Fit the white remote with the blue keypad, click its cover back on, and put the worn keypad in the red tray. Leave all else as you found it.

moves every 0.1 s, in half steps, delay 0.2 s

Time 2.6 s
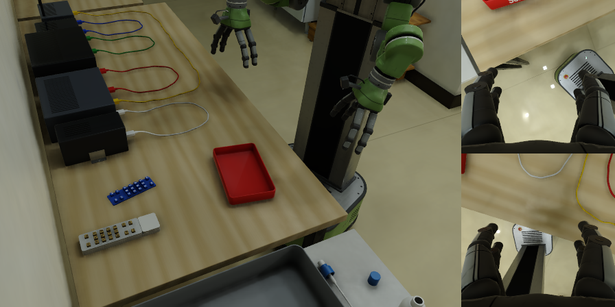C542 R507659542499599484432511573126t518426647i518574647m482574647r482426647e556631603 L582668464468594494499505600126t518574647i518426647m482426647r482574647e622643533

B548491526
B554490530
B559490533
B562489534
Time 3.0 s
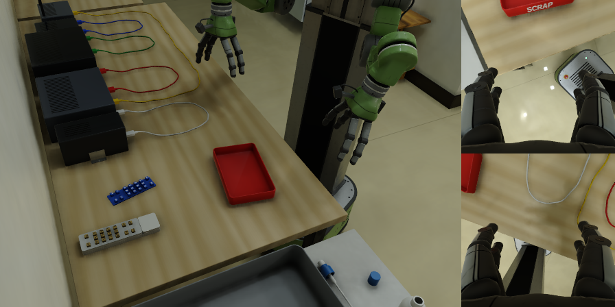C542 R495660526500599484428511568126t518426647i518574647m482574647r482426647e542631591 L574668452468595493492505600126t518574647i518426647m482426647r482574647e612643525

B561489534
B559490533
B555491531
B548491527
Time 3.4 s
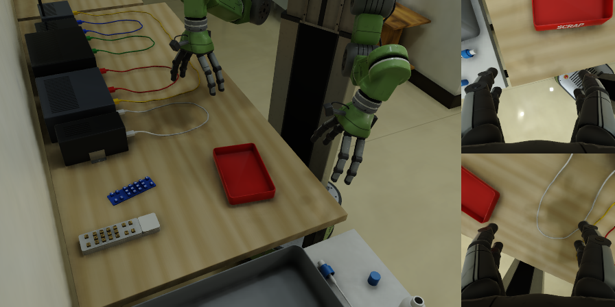C542 R480660500502599484421511561126t518426647i518574647m482574647r482426647e521631570 L566668435469595489482505598126t518574647i518426647m482426647r482574647e596643512

B539492522
B529495516
B518497510
hold
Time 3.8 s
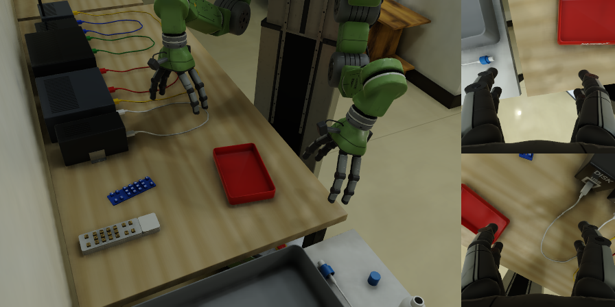C542 R471660480503599485417511555126t518426647i518574647m482574647r482426647e505631551 L561668422470595488476505597126t518574647i518426647m482426647r482574647e585643499

hold
hold
hold
hold
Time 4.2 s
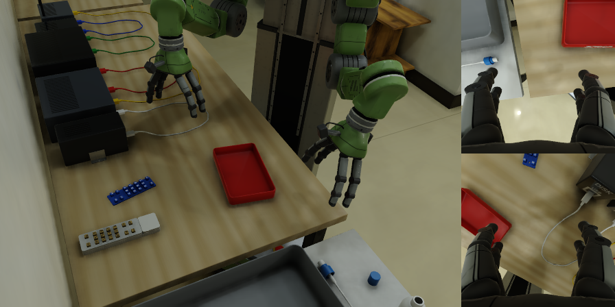C542 R469660476503599484416511554126t518426647i518574647m482574647r482426647e502631547 L561668419470595487474505596126t518574647i518426647m482426647r482574647e583643496

R496502495500502500500 Lt500499500i500501500m500501500r500499500
R496502491494510501500t500506500i500494500m500494500r500506500 Lt500494500i500506500m500506500r500494500
R496504486487524501500t500512500i500489500m500489500r500511500 L498498501t500488500i500512500m500512500r500488500
R493508475480542500500t500511500i500489500m500489500r500511500 L487490495496508500500t500489500i500511500m500511500r500489500
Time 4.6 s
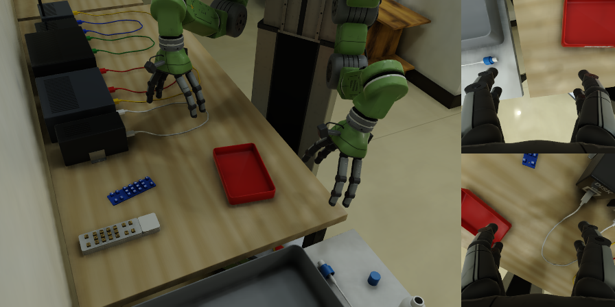C542 R469660476503599484417511555126t518426647i518573647m482573647r482427647e502631547 L561668419470595487474505596126t518573647i518427647m482427647r482573647e583643496

R489510463473554498500t500509499i500490499m500490499r500510499e498538496 L472480486492518501500t500491500i500511500m500511500r500489500e501490482
R486512456470560496500t500506500i500489500m500489500r500511500 L449474472487532501500t500494500i500511500m500511500r500489500
R487512454468562492500t500505500i500489500m500489500r500511500 L430474463483542501500t500495500i500511500m500511500r500489500
R486514452470562487500t500505500i500488500m500488500r500512500 L424484461478546501500t500495500i500511500m500511500r500489500
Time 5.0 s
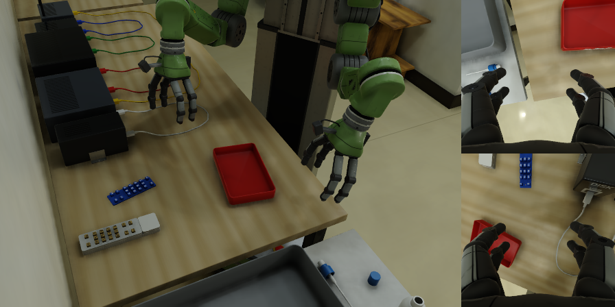C542 R467662469496595469438522575102t518441647i518559647m482559647r482441647e501639547 L556665417469594486482509598102t518559647i518441647m482441647r482559647e583642494

R486514452471560482500t500507500i500489500m500489500r500511500 L425494462478546501500t500493500i500511500m500511500r500489500
R485514454472558479500t500508500i500489500m500489500r500511500 L429498465478548501500t500492500i500511500m500511500r500489500
R487512455473558477500t500508500i500489500m500489500r500511500 L433498470476548499500t500492500i500512500m500511500r500488500
R487512455474556474500t500509500i500495500m500495500r500505500 L437498475474546500500t500491500i500512500m500512500r500488500
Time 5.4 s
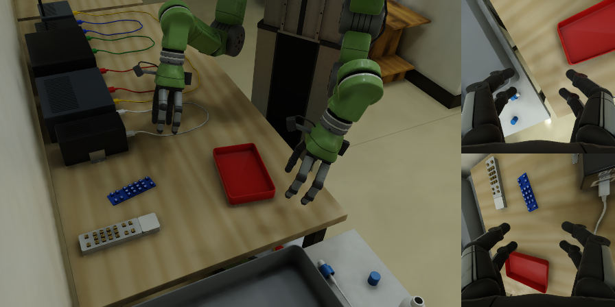C542 R464665458488588453478543587081t518448647i518545647m482545647r482455647e501647547 L540663408465592484515523596081t518552647i518455647m482455647r482545647e581644484

R486512456477556473500t500509500i500495500m500495500r500505500e490528481 L438498477474546500500t500491500i500512500m500512500r500488500e492508486
R485512454478554470500t500509500 L439498480474546500500t500492500i500512500m500512500r500488500
R485510454480554469500t500503500i500492499m500492499r500508499 L442498481475546498500t500490500i500513500m500513500r500487500
R487510454482554468500t500516497i500474493m500474493r500526493 L443498483473544498500t500488500i500513500m500513500r500487500
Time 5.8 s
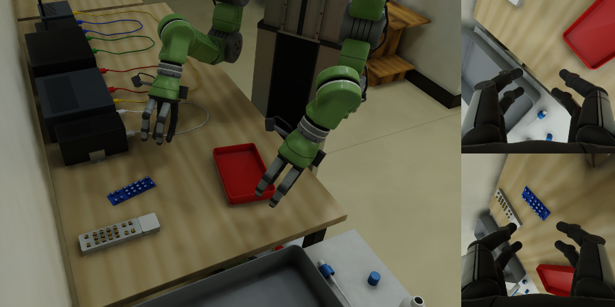C542 R461667450484582445516557581064t518458647i518538647m482538647r482462647e500652545 L528663403460590481543537583058t518542647i518467647m482467647r482533647e578646477

R487512454483552466500t500502500i500498500m500498500r500502500 L446500486473544498500t500487500i500506500m500506500r500494500
R487512454485552465500t500499500i500508501m500508501r500492501 L448500490471544499500t500487500i500506500m500506500r500494500
R485512454489552463500t500495501i500514503m500514503r500486503e491500478 L449498493471544497500t500487500e481522482
R484510452491552463500 L450498495471544497500t500491497i500517494m500517494r500483494
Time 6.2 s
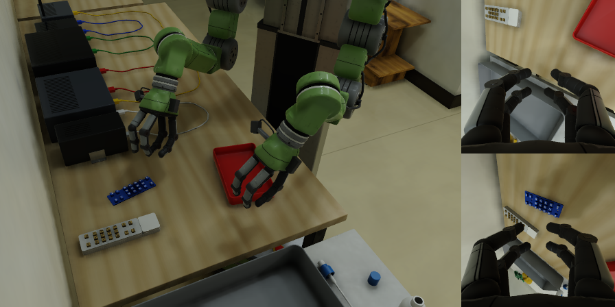C542 R457670438481579442562556555040t518468646i518524645m482524645r482476645e497655539 L514663399454586479569550552029t518526647i518481647m482481647r482519647e574647472

R484510452494552461500 L451498497470544496500t500498499i500502499m500502499r500498499
R483508451497554462500 L452500499470542496500t500499500
R486510452498554464500 L452498501468542496500
R487510454500554465500 L453498503468542496500m500497501
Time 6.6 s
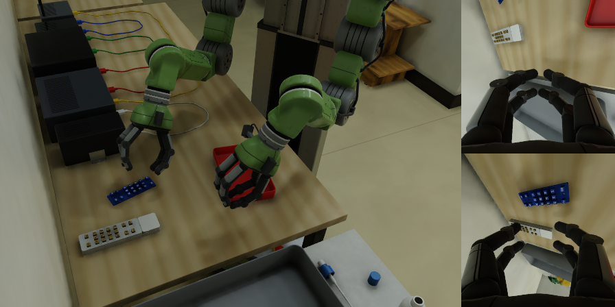C542 R454672427480581445590537523054t518465646i518535647m482535647r482465647e493654529 L504663397449583476582555517010t518516646i518490645m482490645r482510645e570650469

R487510454504554463500 L452500505468542496500r500502501
R486508452507556465500 L450498506467540494500i500499501
R485510450509558466500 L451500508467540494500
R485510450513560468500 L452504510465540495500
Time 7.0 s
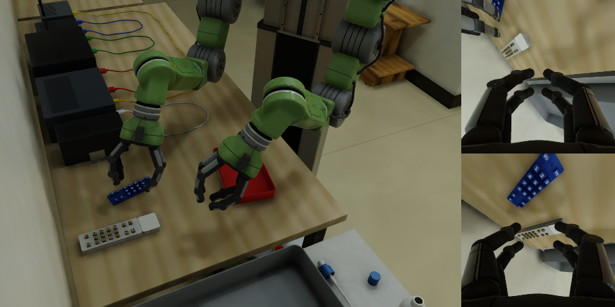C542 R451675419482586452598515490054t518465646i518535647m482535647r482465647e487651515 L494663397445579474583553484014t518515646i518486646m482486646r482514646e568651469

R483508451515560470500 L453512512465538495500
R483508451519562472500 L449532513465538493500
R483508451521562473500 L450554515465538493500
R485510450525562476500 L448566516465538493500
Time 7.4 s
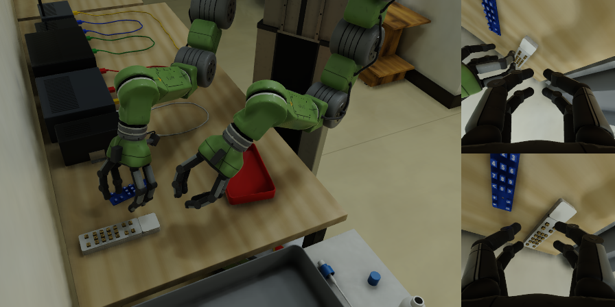C542 R447678408486594468586496450054t518465646i518535647m482535647r482465647e481644497 L484664399440575471576541449015t518515646i518485647m482485646r482515647e566652469

R486510452526560480500 L446566517463538494500
R491506463522546486500 L444546517462536492500
R494500476514530492500 L449524518465532493500
R499498492507514497500 L459506515472526497500
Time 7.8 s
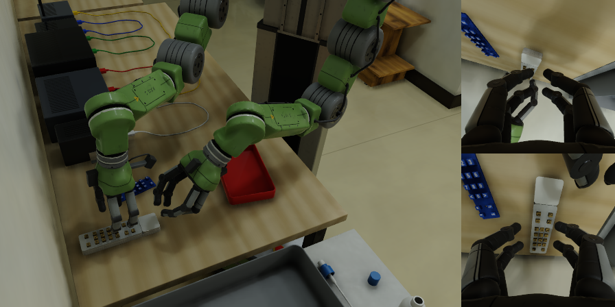C542 R444681397494600493551497414054t518465646i518535647m482535647r482465647e474629476 L471678402436570470557517420015t518515646i518485647m482485646r482515647e565654472

L475502513481516497500
R502498504498500501500 L488496507490508498500
hold
hold
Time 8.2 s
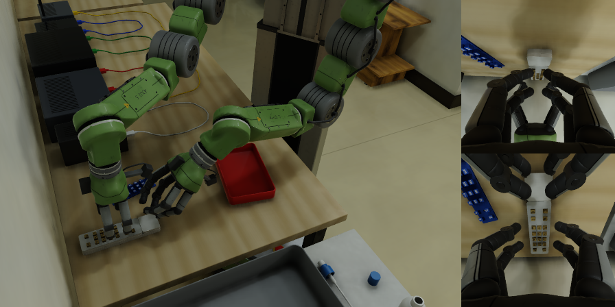C542 R443681395496600499543501410054t518465646i518535647m482535647r482465647e472620469 L463680404433567468544501410015t518515646i518485647m482485646r482515647e563654473

R501498502
hold
hold
R502496506 L503498503
hold
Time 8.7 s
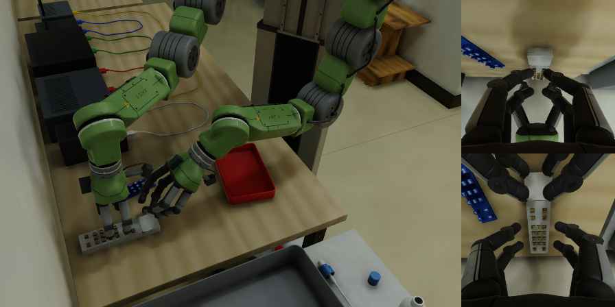C542 R443681395496600498543500410054t518465646i518535647m482535647r482465647e472620469 L463680404433567468543500410015t518515646i518485647m482485646r482515647e563654473

R502496506 L503498503
hold
L501498502
hold
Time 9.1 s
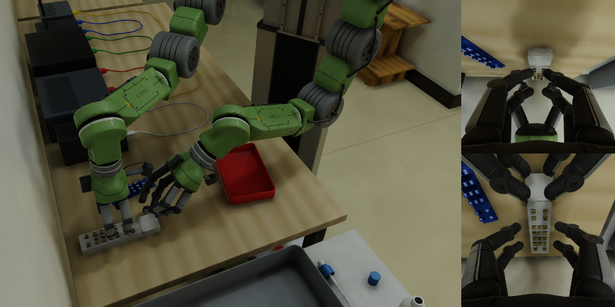C542 R443680395496600498543500410054t518465646i518535647m482535647r482465647e472621470 L463679404433567468543500410015t518515646i518485647m482485646r482515647e563654473

R503500501 L497500499
R509506501 L489502496
R512516502 L481508491
R508526503500502500500 L472520486501502502500
R503532503 L471528484
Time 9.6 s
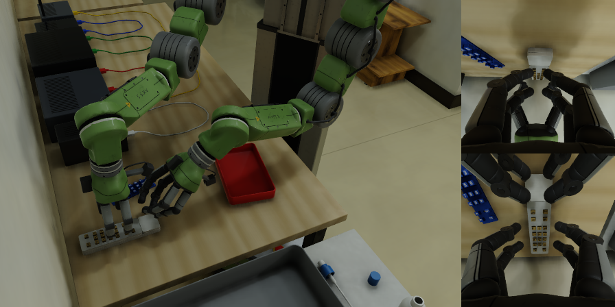C542 R444681395496600498543500410054t518465646i518535647m482535647r482465647e472621470 L462680404433567468543500410015t518515646i518485647m482485646r482515647e562654472

R501534502 L483526490
R501532502 L492522497
R502522504 L499520503
R501510502 L503524503
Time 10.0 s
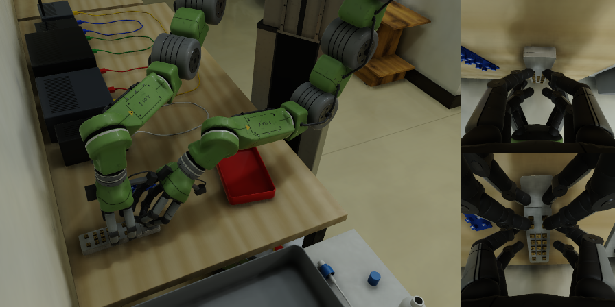C542 R445688395496600498542500409054t518465646i518535647m482535647r482465647e473622470 L456685401432567469542501409015t518515646i518485647m482485646r482515647e558652469

L503526503
Li500498501
hold
Lt501500501
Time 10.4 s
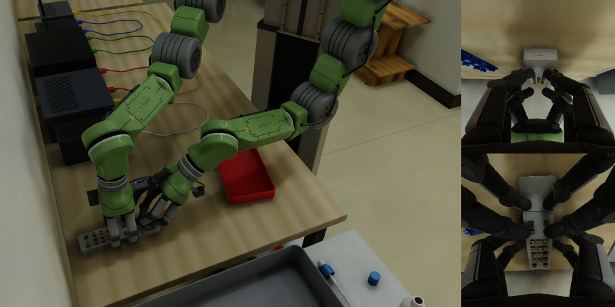C542 R445691396496600498542500409054t518465646i518535647m482535647r482465647e473622469 L456685401431565468542500409013t518515646i518486646m482485646r482515647e558652469

Lt501500501
Li500497502
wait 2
R500502500 Lt502501501i500497503
R499502498
Lt502502501
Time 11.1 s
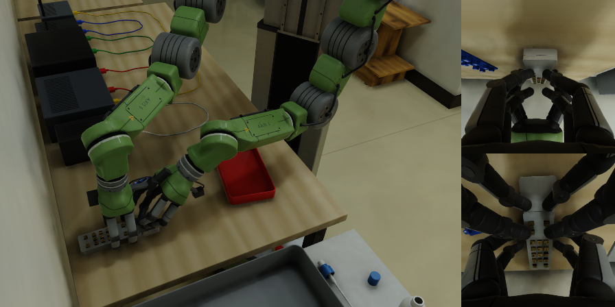C542 R445691395496600498542500409054t518465646i518535647m482535647r482465647e473622469 L456685400431565468542500409012t518514646i518486646m482485646r482515647e558652469

Li500496503
hold
hold
Li500495502
Li500494502
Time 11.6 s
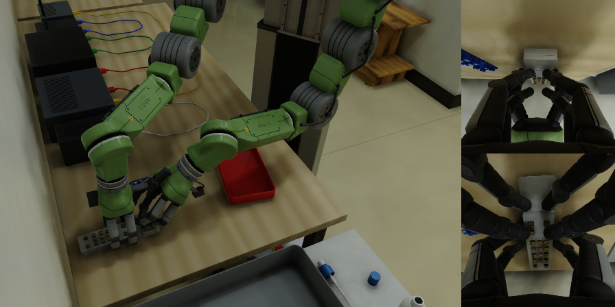C542 R445691395496600498542500409054t518465646i518535647m482535647r482465647e472621469 L456685400431565468542500409012t518514647i518487647m482485646r482515647e558652469

Lt502502500
hold
Lt502503501i500494503
Li500493503
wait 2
R500500500500498500500
R500500500501496497500t500503500i500497500m500497500r500503500 Li500492503
Rt500508500i500491500m500491500r500509500 Lt501504502
R500498500500498500500t500504499i500494499m500494499r500506499
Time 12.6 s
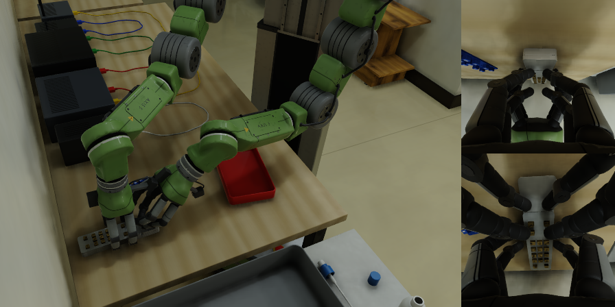C542 R445691395496600498543500410054t518465646i518535647m482535647r482465647e473621469 L456685400431565468542500409012t519514646i518486646m482485646r482515647e558652469

Rt500516496i500476493m500476493r500524493
Rt500529489i500458481m500458481r500541481
R500500500t500538481i500447468m500447468r500552468
Lt501505502i500492503
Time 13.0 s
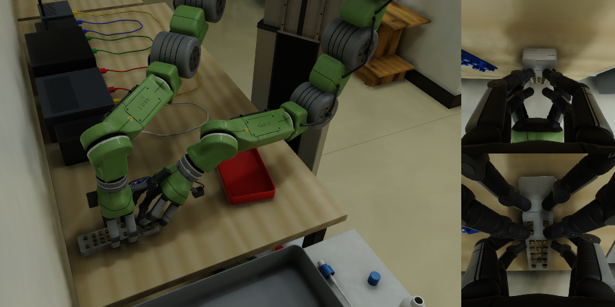C542 R445691395496600498544500410042t518472646i518529646m482529646r482472646e472621469 L456685400431565468542500409012t519514646i518486647m482485646r482515647e558652469

R500496500501500497500
R500494500502500495500t500536482r500550469 Li500491502
R500492500502500495500
R500490500502500495500 Lt501505501
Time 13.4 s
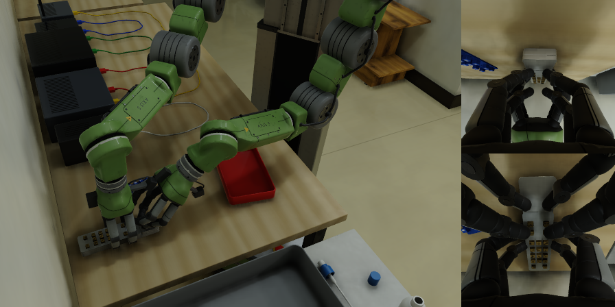C542 R445691395497600498544500410039t518474645i518528646m482528646r482473646e472620468 L456685400431565468542500409013t518514647i518486647m482485646r482515647e558652469

R500488500 Li500492503
R500488500501500497500 Lt502506502
R499496503503500497500
R498496501
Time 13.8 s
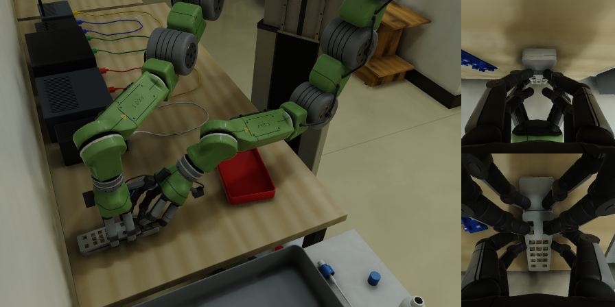C542 R445689395500600500544500410039t518474645i518528646m482528646r482473645e471618467 L456685400431565468542500409014t518515646i518485646m482485646r482515647e558652469

hold
hold
Li500492503
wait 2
R500494500 L507516506t502503501
R500490500 L507504506t502506501i500489503m500497501r500503500
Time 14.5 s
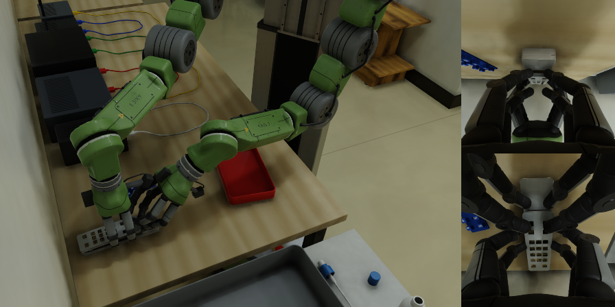C542 R445689395502600501544500410039t518474645i518528646m482528646r482473645e470616466 L456685400431565468542500409016t518516647i518484647m482485646r482515647e558652469

R498484501499500503500 L510492509t501513501i500483502m500491501r500509500
R496480502496500506500 L515480511t501519500i500477500m500486500r500514500
R495476504495498509500 L523470514t500515499i500484499m500488500r500512500
R493466514492496512500 L531470517t499503499i500498498
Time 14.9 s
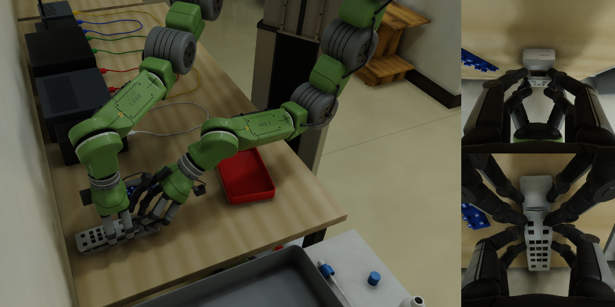C542 R444687394501600500544500410039t518474645i518528646m482528646r482473645e470616467 L457684401432567469542500409037t520525648i518473649m482480647r482520647e558652469

R483442538487490514500 L526478515t499497499i500506498
R475416563479484518500 L512486508t499495500i500507499
R469396581476478521500 L486492493500500496500m500499500
R464390589476476525500 L462494482501498493500
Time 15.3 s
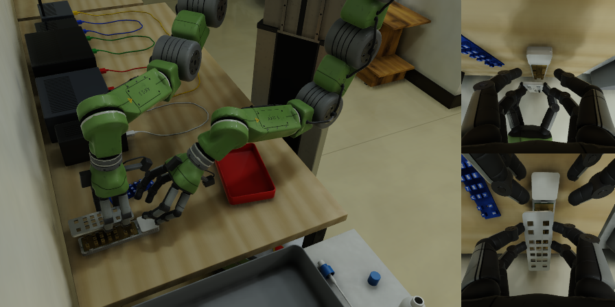C542 R442680397493600494547498412039t518474645i518528646m482528646r482473645e473625473 L462679403432567469542500409051t519533647i518466647m482471647r482530647e562653472

R463398592477476527500 L445498473503498492500i500501500
R463414592478476529500 L439500470505498491500
R465436591478476531500 L437498470505498491500
R464454589478478531500 L443498474503498492500
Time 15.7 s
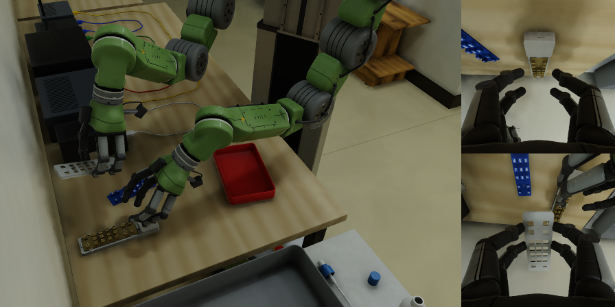C542 R434656416477593471563491423039t518474645i518528646m482528646r482473645e476636492 L453679399436570469543500410044t519530647i518470647m482470647r482530647e555650467

R466464588481480532500 L461498480502500495500
R468470583483482531500 L477496488501500497500
R478478560488486523500 L492498497
R488488533493492514500
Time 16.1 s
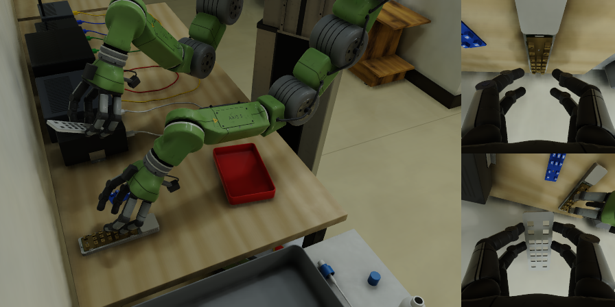C542 R427647432466582454575495434039t518474645i518528646m482528646r482473645e480645510 L443679394439574471544500410044t519530647i518470647m482470647r482530647e543642459

R497494512
R500498504499500503500
hold
R503500501
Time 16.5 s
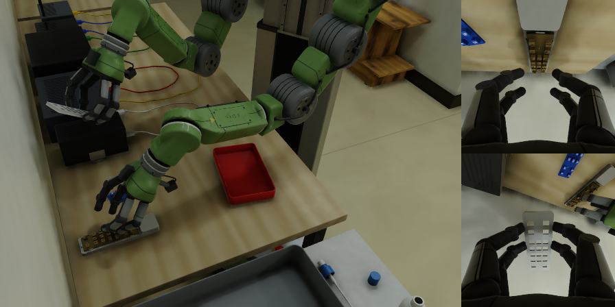C542 R423643440460575447580500440039t518474645i518528646m482528646r482473645e483648519 L442679394440574471544500410044t519530647i518470647m482470647r482530647e542641458

hold
L497500499
L491506493
L483514490
L480522489
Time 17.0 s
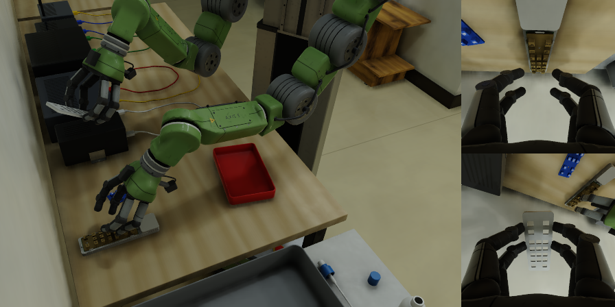C542 R423643440460574447580500440039t518474645i518528646m482528646r482473645e483649519 L442679394440574471544500410044t519530647i518470647m482470647r482530647e541641458

L483528492500498500500
L492528497
L500520500
L503510501
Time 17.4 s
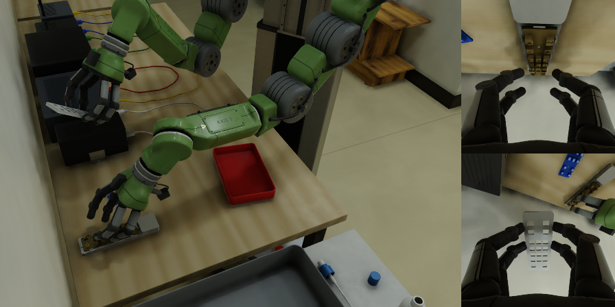C542 R423644440460574447580500440039t518474645i518528646m482528646r482473645e483649519 L438682392440574471544500410044t519530647i518470647m482470647r482530647e538638456

hold
L503502501
hold
Lt500494500i500506500m500506500r500494500
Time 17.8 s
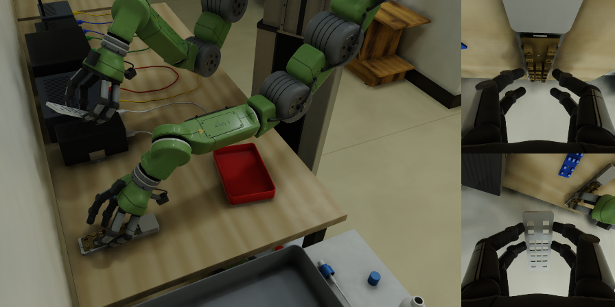C542 R423643440460574447580500440039t518474645i518528646m482528646r482473645e483649519 L437687391440574470544500410044t519530647i518470647m482470647r482530647e537637456

Lt500489500i500511500m500511500r500489500
Lt500496499i500505499m500506499r500494499
Lt500498500i500501500m500502500r500499500
Lt500499500i500501500m500501500r500499500
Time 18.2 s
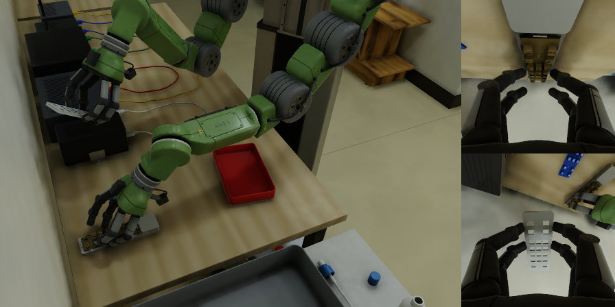C542 R423644440460574447580500440039t518474645i518528646m482528646r482473645e483649519 L437687391440574470544500410034t519524647i518475647m482475647r482525647e537637456

Lt500494499i500507499m500506499r500494499
Lt500491498i500512497m500511497r500488497
Lt500490496i500515495m500513495r500487495
L503496501r500491497
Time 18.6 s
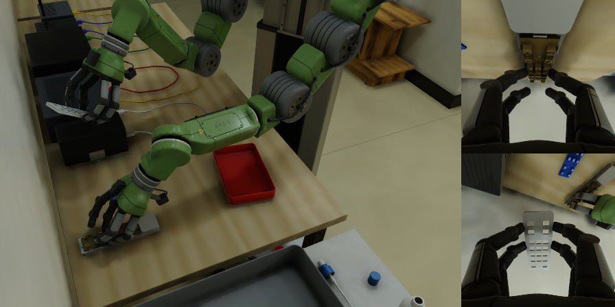C542 R423644440460574447580500440039t518474645i518528646m482528646r482473645e483649519 L437687391440574470544500410030t519522647i518476647m482479646r482521646e537637456

L503494501t500489496i500516495m500506498r500494498
L503488501t500489497
L503480501
L503468501
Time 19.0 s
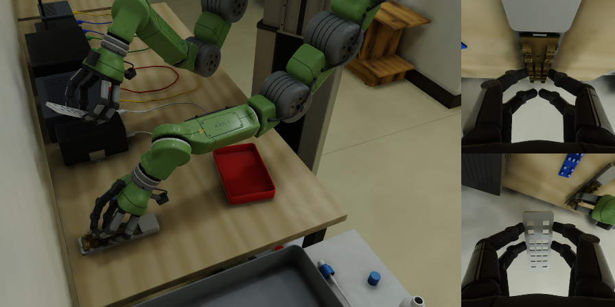C542 R423644440460574447580500440039t518474645i518528646m482528646r482473645e483649519 L437686391440574470544500410028t519521646i518477646m482492642r482508642e537637456

L503458501
L503462501
L502474499t500490497i500514496m500499501r500501501
L503488501
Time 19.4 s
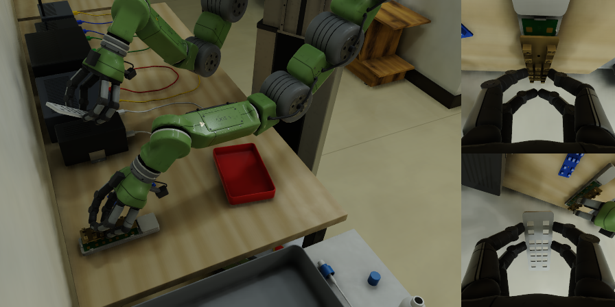C542 R423644440460574447580500440039t518474645i518528646m482528646r482473645e483649519 L437681391440574470544500410028t519521647i518477646m482493642r482508642e537637456

Lt500491497i500513496m500499501r500501501
Li500512497m500498501r500502501
Lt500492498i500511497m500498501r500503501
Lt500493498m500497501
L507494506i500510498m500497501r500503501
L518486516t500494498i500509498
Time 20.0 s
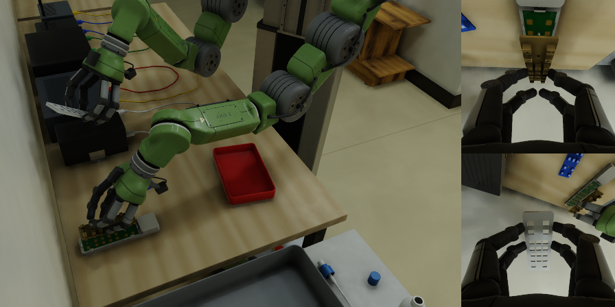C542 R423644440460574447580500440039t518474645i518528646m482528646r482473645e483649519 L437678391440574470544500410028t519521647i518477647m482491644r482510644e537637456

L534476529500498500500
L551466543
L564468553500496500500t500493498i500511497
L568478558500496500500m500501500r500499500
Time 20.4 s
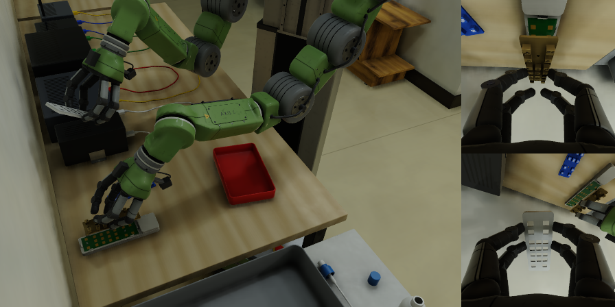C542 R423644440460574447580500440039t518474645i518528646m482528646r482473645e483649519 L440676393440574470545500410028t519521647i518477647m482488644r482512644e540640458

L566492559500496500500
L566498557
L566504557500496500500
L567514556t500494498i500509497m500498500r500502500
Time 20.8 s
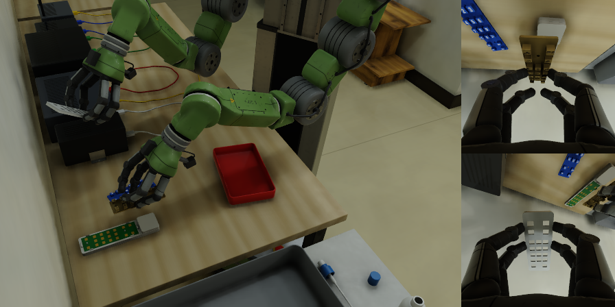C542 R423643440460574447580500440039t518474645i518528646m482528646r482473645e483649519 L454670406441574468547500412028t519521647i518477647m482488644r482512644e552648467

L568534558500496500500t500495499i500508498m500497501r500503501
Rt500536481r500550470 L566556557i500507498
L556568550500496500500t500493498i500510497m500501500r500499500
L541568535
